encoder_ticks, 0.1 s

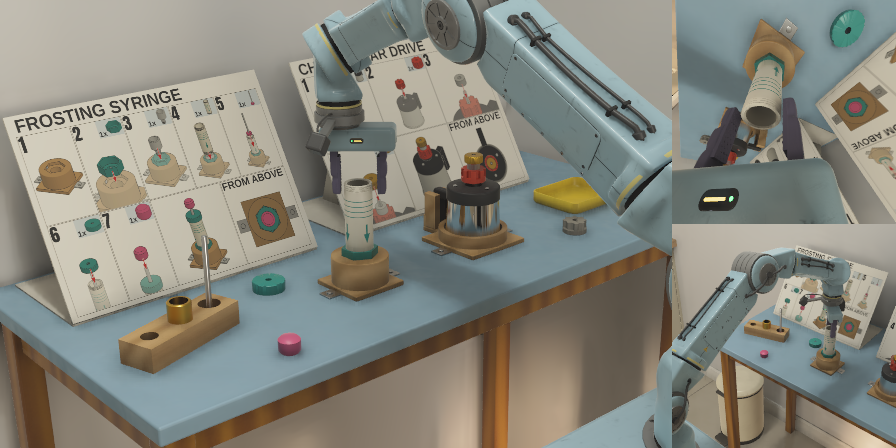R joints -3 53 -14 61 -11 79 11, 717 -41 154, 0 0 -100, 70 71 0, 51. Torso joints 561. Base. Camera -460 888 644, 74 -58 -34, -62 -78 -3
2018,2652,1891,2741,1928,2952,2178,51,561,0,0,2048

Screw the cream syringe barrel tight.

2044,2629,1964,2780,1875,2921,1933,51,561,0,0,2048
